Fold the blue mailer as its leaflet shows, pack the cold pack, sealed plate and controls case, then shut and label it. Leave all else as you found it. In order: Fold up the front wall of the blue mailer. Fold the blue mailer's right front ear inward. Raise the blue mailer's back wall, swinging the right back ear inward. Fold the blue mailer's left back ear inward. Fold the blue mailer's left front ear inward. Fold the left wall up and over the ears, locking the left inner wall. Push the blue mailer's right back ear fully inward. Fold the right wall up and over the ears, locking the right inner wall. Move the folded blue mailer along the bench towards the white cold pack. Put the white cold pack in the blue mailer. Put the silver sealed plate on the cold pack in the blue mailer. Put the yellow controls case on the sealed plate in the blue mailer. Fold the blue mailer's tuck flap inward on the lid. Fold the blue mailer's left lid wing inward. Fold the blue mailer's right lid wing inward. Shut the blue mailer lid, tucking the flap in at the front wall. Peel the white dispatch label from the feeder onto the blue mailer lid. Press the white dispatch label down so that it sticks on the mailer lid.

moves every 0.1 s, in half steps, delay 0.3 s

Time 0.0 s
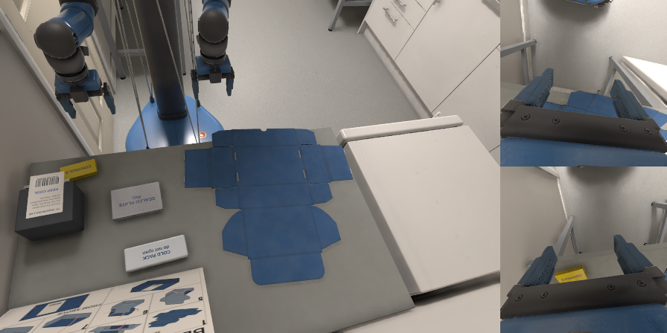C558 R408668388500600500596500526094e388632462 L490668416500600500596500526094e488633492

hold
R500494500 L500494500
R500480500e500482500 L500480500e500482500
R500464500e500464500 L500464500e500464500
R500454500e500456500 L500454500e500456500
R500456503e500458500 L499454502e500458500
R500462503e499460502 L499462502e499460502
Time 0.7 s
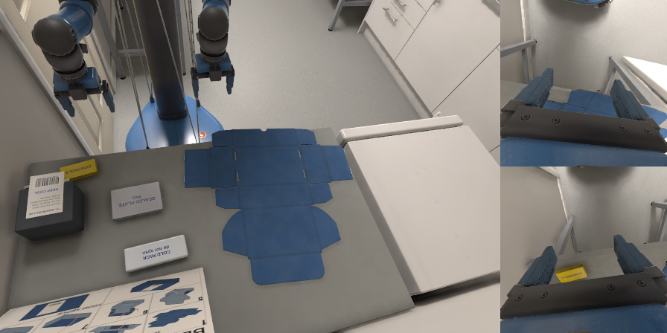C558 R408663388500600500596500526094e389628461 L490663416500600500596500526094e488629492

R500478500e500470503 L500478500e500470503
hold
hold
L500500500
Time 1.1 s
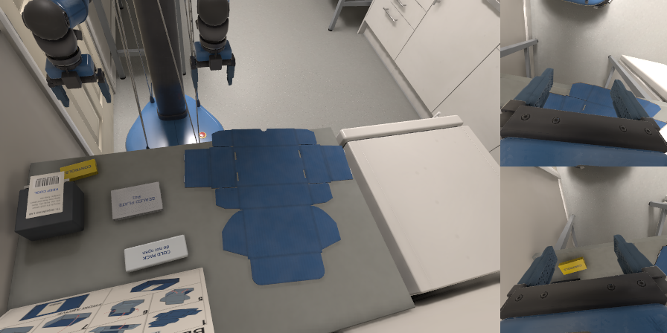C558 R408655388500600500596500526094e389622461 L490655416500600500596500526094e488622492

R500498500
hold
R502504497499486502460 L510504490498514499460
R509516484496462502460 L524514471498542496460
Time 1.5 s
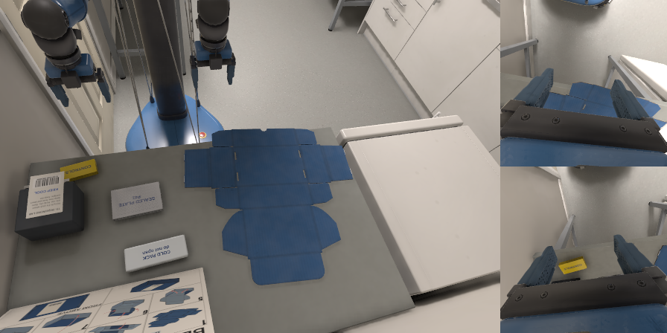C558 R408655388500600500596500526094e388620462 L490655416500600500596500526094e488621492

R515526476495446504460 L536522455496560495460
R516528475495440504500 L540524450496566495460
R516528475495440504460 L540524450496566495460
R516526475495440504460 L539522452496566495460
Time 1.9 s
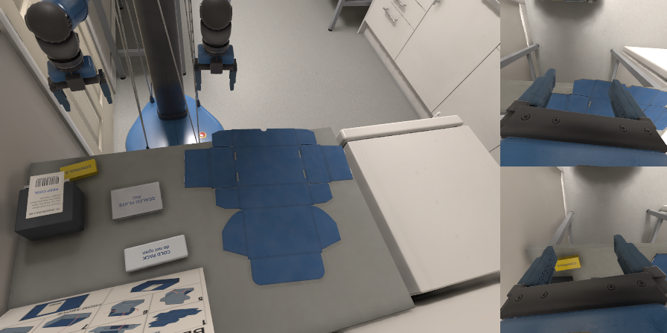C558 R410659385499600498587502549086e389620461 L495658411502600498600498500073e489620489

R515526476495440504460 L536520455496566495460
R515526476493440502460 L536520455496566495469
R515526476492440504460 L538522453496566495500
R515526476494440505464 L539524452494566495500
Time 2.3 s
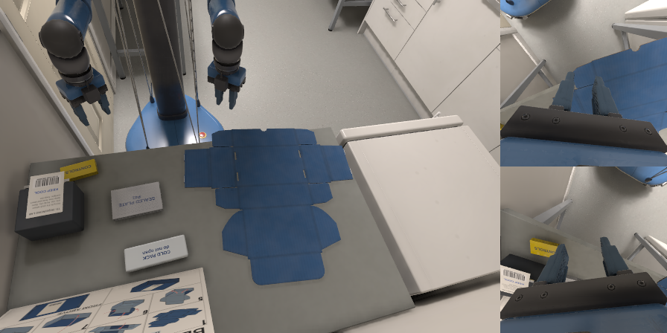C558 R413664380498600494561506579054e390619459 L502663401503600495590495457024e490618483

R518526476495440504500 L539522452494566495500
R518526476495440504500 L538522453496566495500
R513520482496454502500 L536522452496566495500
R506508492497478500500 L536522452495566494500
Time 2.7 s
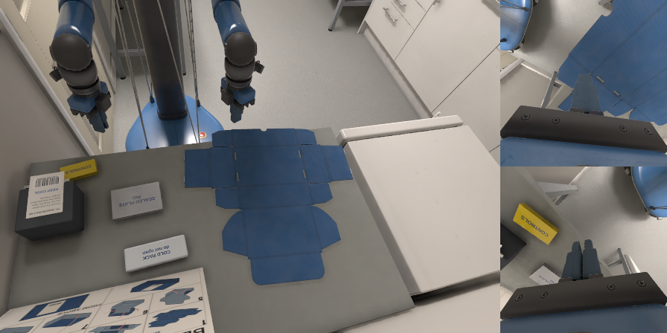C558 R417671374500599488514512598000e392618457 L512669390503599490553490416000e495615474

L529516464496552495500
L514506485
R499500502500500500500 L501498498498506499500
L499498502
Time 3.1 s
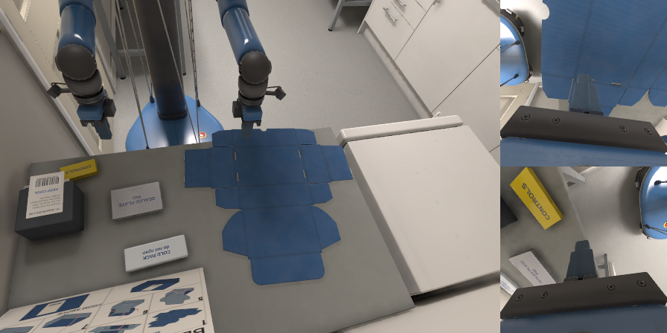C558 R419674372501599486492514599000e392618455 L519674380501599487510487401000e499610465

hold
hold
hold
B502503500
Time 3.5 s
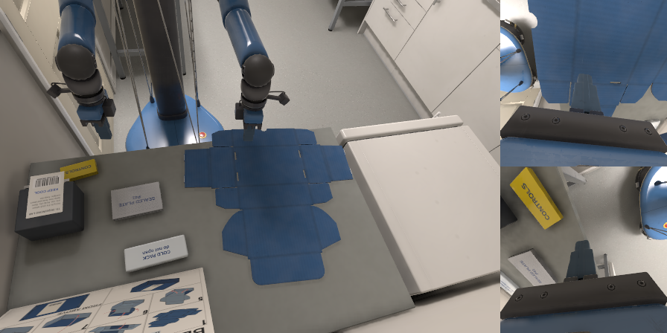C558 R418674372501599486492514599000e392618455 L520674380501599486507486401000e499610465

B507507501
B512513502
R506500499 B517518502
B521522502
B524526503
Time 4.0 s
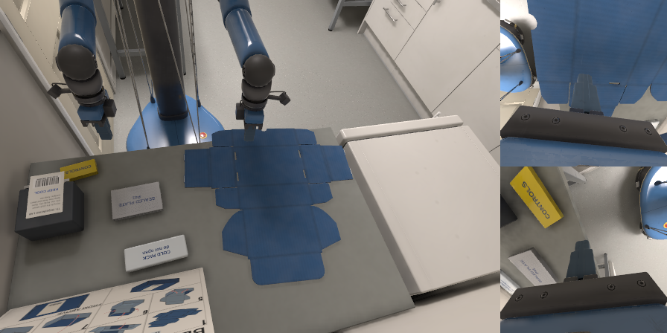C558 R420674371502599486492514599000e396618453 L522673379502599486507486401000e503610463

B527530504
B530533504
B532534504
B532535505
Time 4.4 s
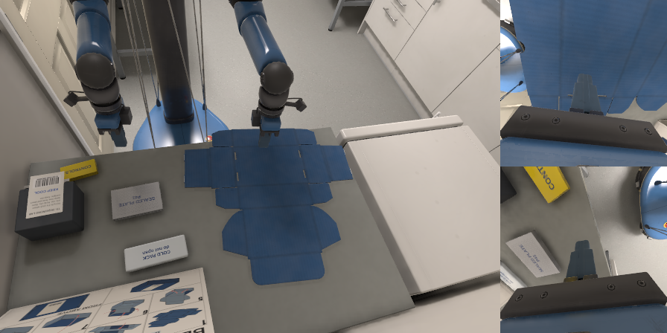C558 R435674364501599486491514599000e410618446 L536674373501599486508486401000e517610457

B533536505
B533536504
B532535504
B531534504
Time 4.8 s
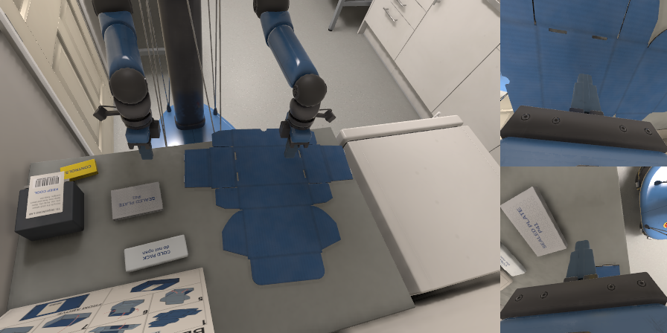C558 R455674355502599486490514599000e430618436 L556674365502599486510486401000e536610449

B528531504
B526528503
B522524503
B518520503
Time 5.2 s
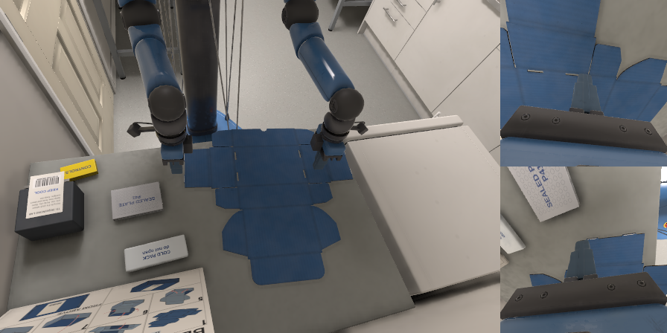C558 R476674345502599486489514598000e449618427 L577674357502599486511486402000e555610441

B514515502
B510510501
B505505501
hold
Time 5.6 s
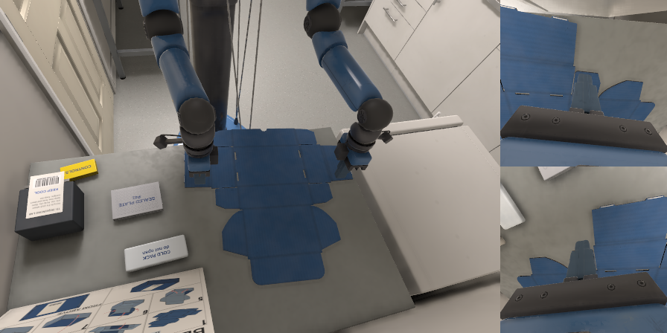C558 R490674340502599486488514598000e460618422 L591674352502599486512486402000e567610436

hold
hold
hold
hold
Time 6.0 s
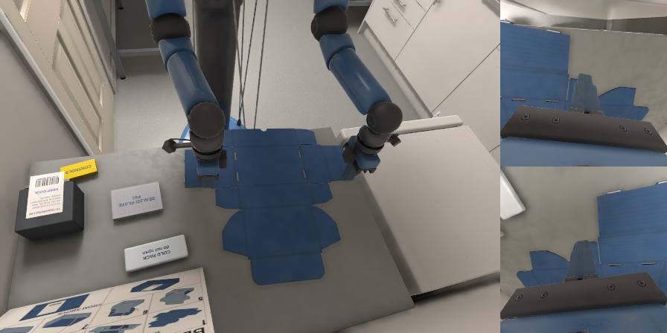C558 R493674338502599486488514598000e462618421 L593674351502599486512486402000e568610435

hold
hold
hold
hold
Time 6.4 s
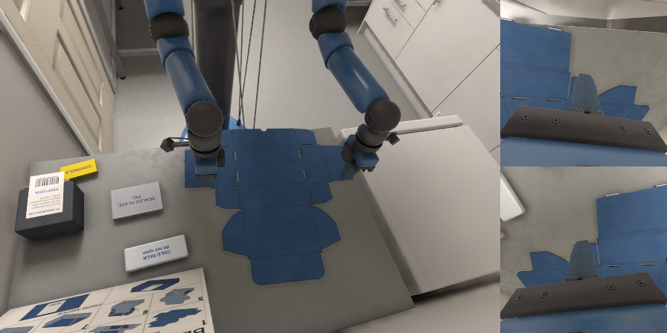C558 R492674339502599486488514598000e462618421 L593674351502599486512486402000e568610435

hold
hold
R498548503 L499550502
R498592506 L498592503
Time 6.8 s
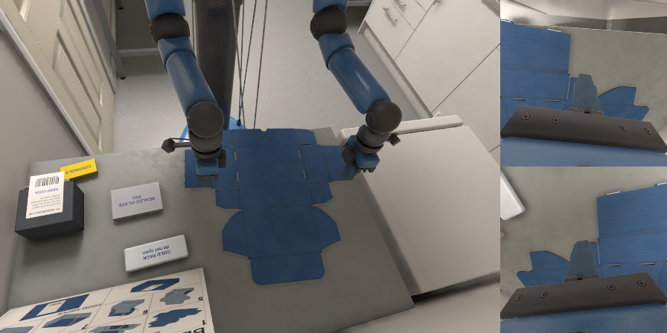C558 R492674339502599486488514598000e462618421 L593674351502599486512486402000e568610435

R498582506 L498580506
R499544504 L498544506
R500518517 L501518518
R502504531 L503504532
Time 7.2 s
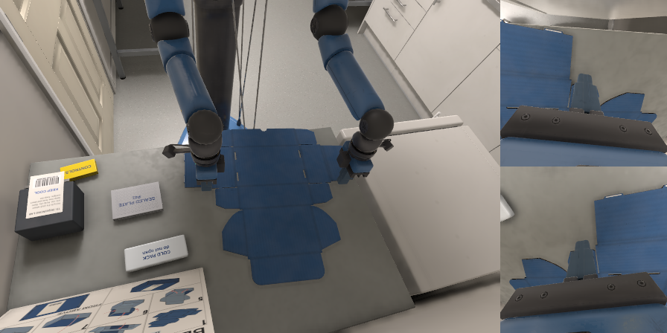C558 R492684339502599487488514598000e462618421 L593684352502599486512486402000e568609434

R505504534 L505504534
R506504525 L506504525
R508504519 L508504519
R509500514 L508500516
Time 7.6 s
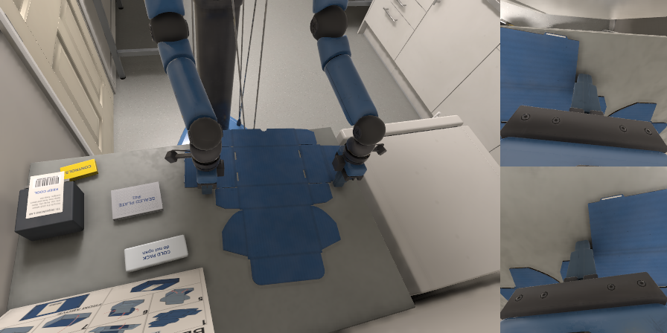C558 R492689343502599486488514598000e461619424 L593689355502599485512485402000e568611438

R508478509 L506478509
R512456501501500498500 L500454503500500500540
R525456504504500495500 L490454507496500502540
R543470512506498492500 L476470525495500504540
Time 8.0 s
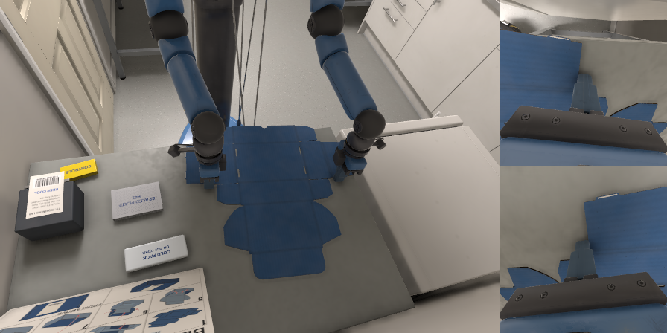C558 R494689346502599486488514598000e461620427 L594689359502599486512486402000e568613441

R575482527511498486500 L457480550488502506540
R602490537514498481500 L439486574481504508540
R613494543516498479500 L431490585478504509540
R616494545516498479500 L428490589478504509540
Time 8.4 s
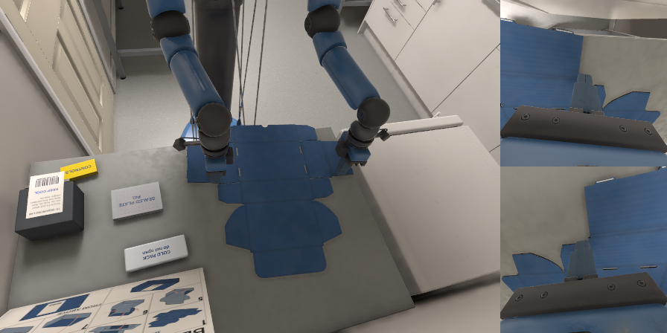C558 R499681347505599488488512598000e462619426 L592681361500599483512483402006e566615446

R614498545516498479500 L428490589478504509531
R612500541516498479500 L429490587477504510500
R594510535513498482500 L429494587479504512500
R569520525511498486500 L431500585481504508500
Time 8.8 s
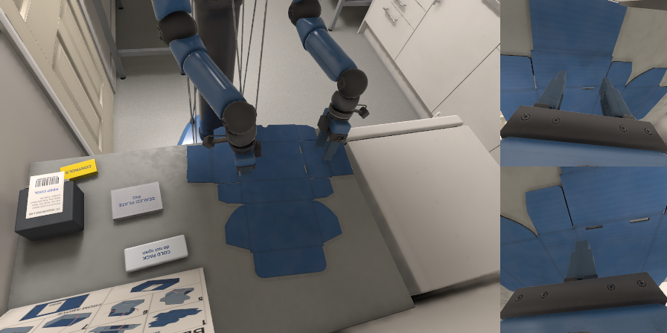C558 R523680356519598500487503599000e467618422 L578678378494595469511470405064e557622473

R539528514 L437514573486502505500
R515534506502500497500 L449526557492502504500
R503534502 L472520531
R500528497 L490508510
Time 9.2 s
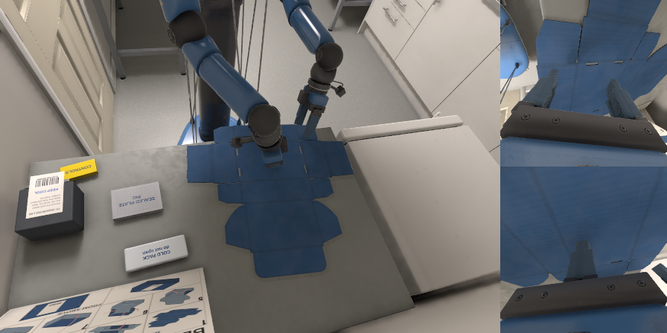C558 R544683364532594510486494599000e475615418 L561677399487588454511455411080e548618506

R500516497
hold
R498516499500500500500
hold
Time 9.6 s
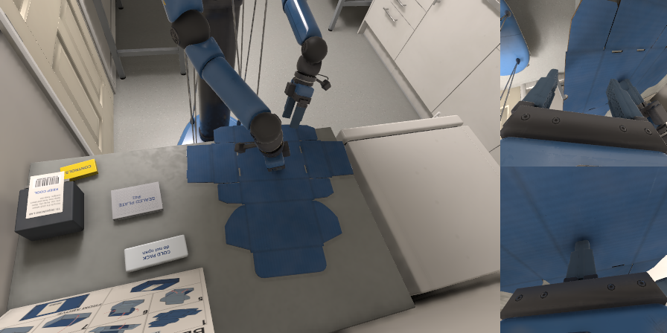C558 R545688364533594511486494599000e476614417 L555680405485586451511453413080e548616510

hold
hold
L501502496
L500502493
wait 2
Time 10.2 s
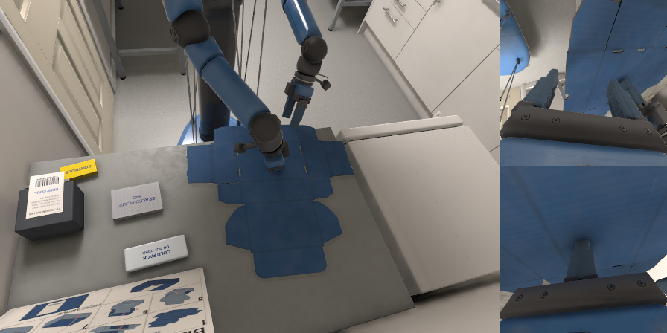C558 R545688364533594511486494599000e476614417 L555680405485586452511453413080e548617510

hold
L501520486
L499542474
L500548470
L500544473
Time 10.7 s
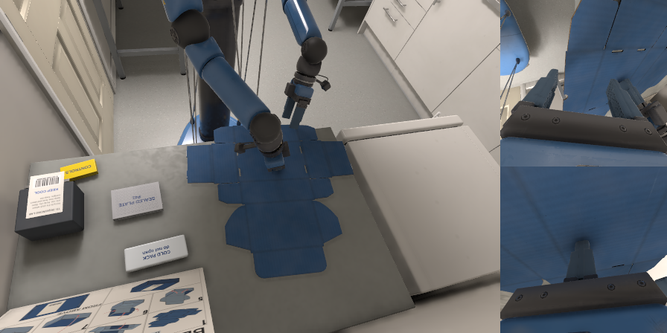C558 R545688364533594511486494599000e476614417 L555680405485586452511453413080e548617510

L501522478
L502500484
L502486491504498501500
L502478491509498502500
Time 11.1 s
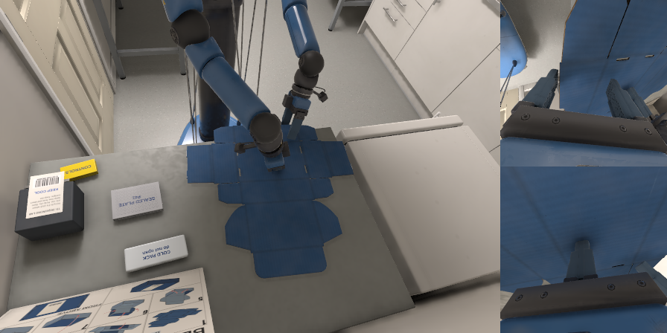C558 R545688364533594511486494599000e476614417 L555690399485586452511453412080e550619503

L503474490514500501500
L504474485520500503500
L503474480526500505500
L504472475529500504460
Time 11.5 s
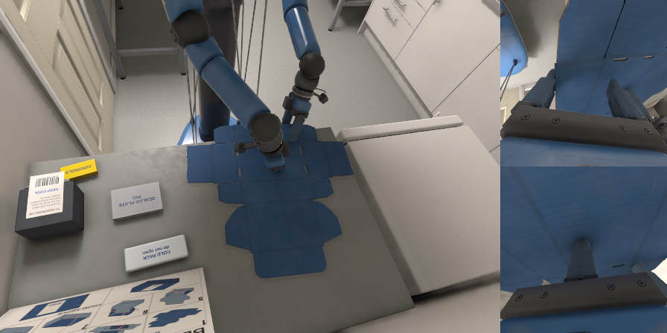C558 R545688364533594510486494599000e476614417 L555687398485588456512457410081e551620500

L503466472528500503460
L503464470522498504460
L504466458515498504500
L508472443507498500466
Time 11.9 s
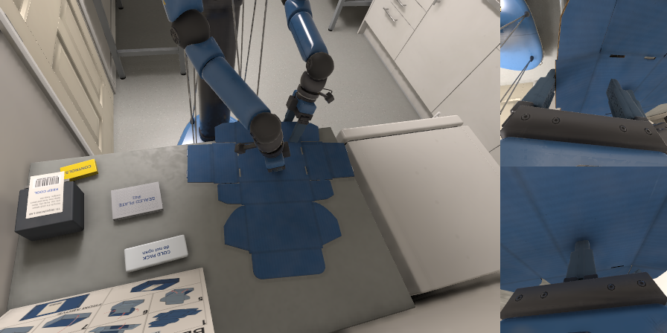C558 R545688364533594510486495599000e476614417 L556683396483594472512474404081e553622491

L510492437
L509512439500500500500
L507528445
L508538453
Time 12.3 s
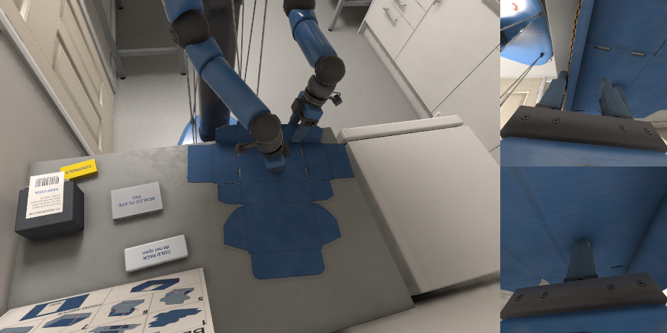C558 R545688363534594509486495599000e476614417 L557676388481597483513486402045e555622476

L507536468
L505524484
L503504500
L501484516497500500460
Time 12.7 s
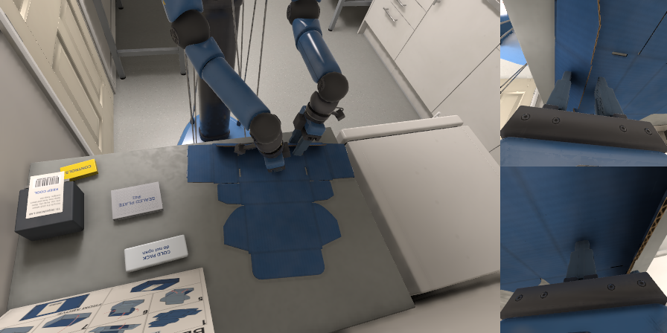C558 R545688363534594510486495599000e476614417 L558680377481597484513486402041e557621465

L498472539506500502460
L494468558513500502500
L492478564512500501500
L493490555510500500500
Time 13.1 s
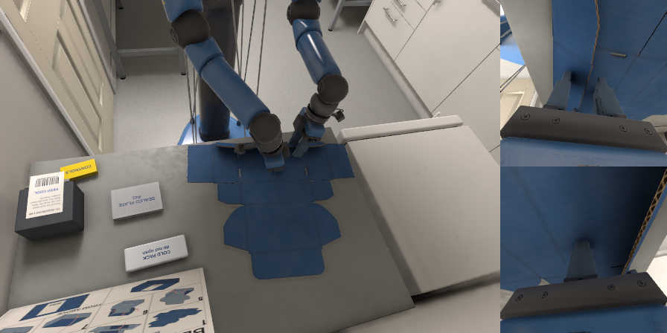C558 R545688364534594510486495599000e476614417 L558678379481597485513488402041e556621468

L498498533
hold
hold
hold
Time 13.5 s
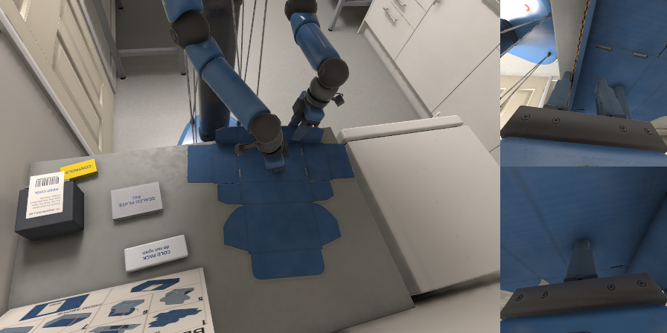C558 R545688364534594510486495599000e476614417 L556674392480598493513496401041e555622474

hold
hold
hold
R467482508500500500500
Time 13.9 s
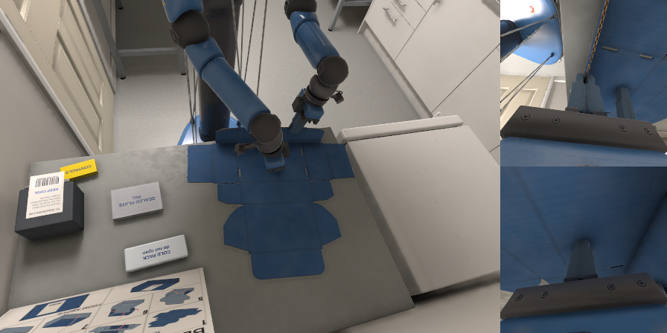C558 R545688364533594510486495599000e476614417 L556674392480598493512495401003e555622474

R433452512500500497500
R409448511496500495500
R391468515
R384486518498502499500
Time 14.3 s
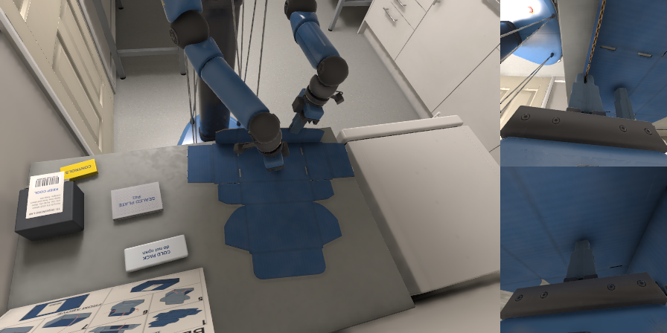C558 R543686364533594510485494599000e474615419 L556674392480598493512495401003e555622475

R384494518498502499500 L499502502502500501500
R384498518496500499500
R384498518
R391498525497502500500
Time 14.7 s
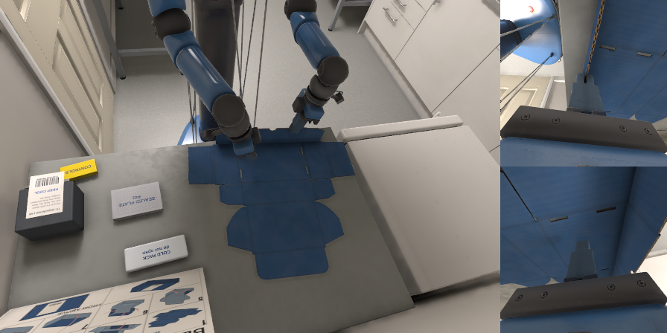C558 R521678367536593508486497599000e460621432 L556674392480598493513496401003e555622475

R404498535
R428500559
R453502582500500500500
R474504591
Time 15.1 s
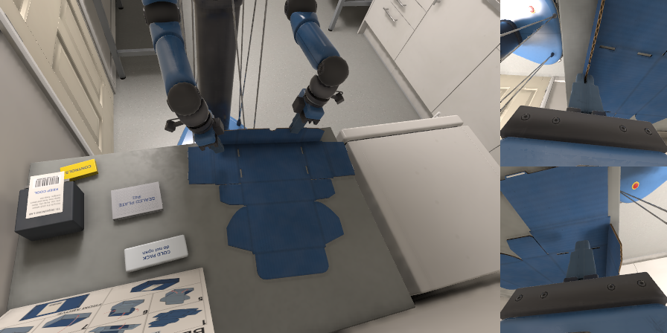C558 R494678372537593505487500599000e451622448 L556674392480598494513496401003e555622474

R491504586
R504502561
R517502530
R541502508
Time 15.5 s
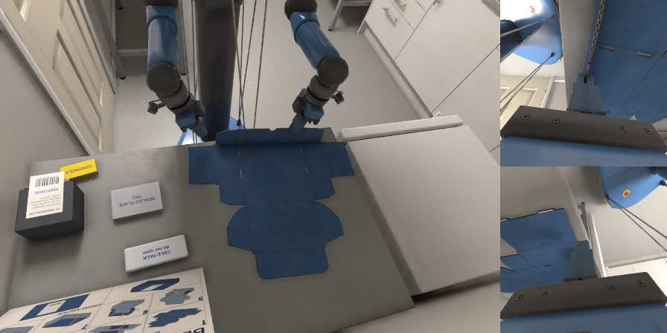C558 R485678387538593505487500599000e449621463 L556674392480598494513496401003e555622474

R560504493
R548504469
R527502445
R515500434
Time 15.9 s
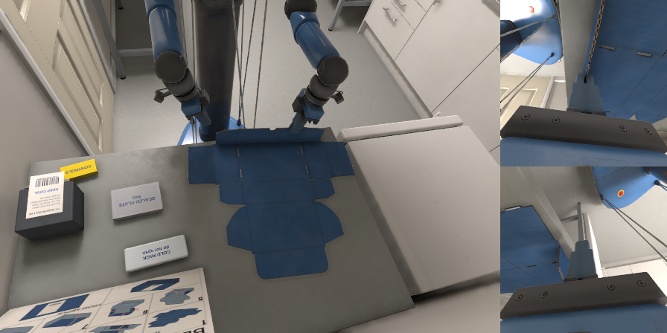C558 R491679396537593505487500599000e444619467 L556674392480598494513496401003e555622474

R515500434
R532500434
R555500434
R575500454
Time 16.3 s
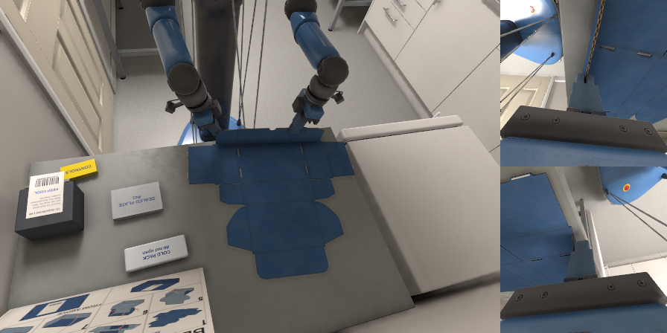C558 R497679384537593505487500599000e449622454 L556674392480598494513496401003e555622474

R586498479
R583498510
R571498536
R551500551
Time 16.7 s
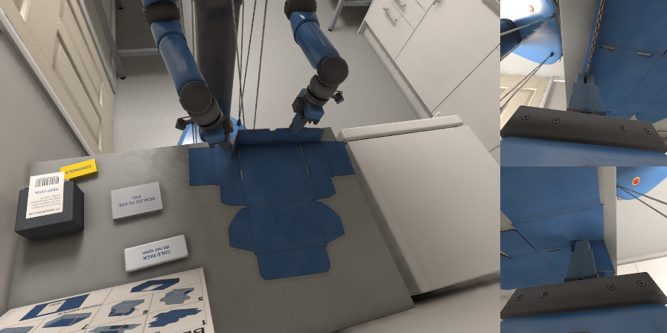C558 R510680373537593505487499599000e455622441 L556674392480598494514496401003e555622474

R533500555
R516500535
R500496503500502500540
R478484459504514498540
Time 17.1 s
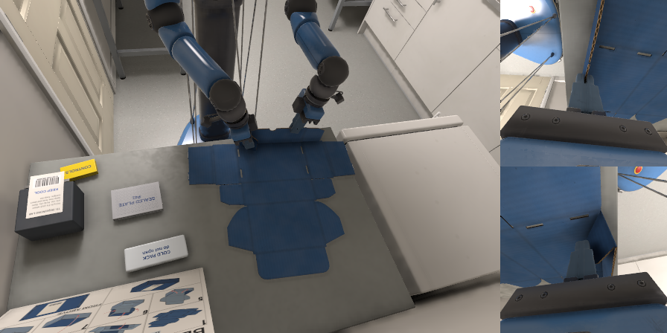C558 R524679381537593505487500599000e454622443 L556674392480598494513496401003e555622474

R457466420508526496540
R442448414509532494540
R434440428512534494540 L504500498499500502500
R435450441522538491540 L521496496495510504500
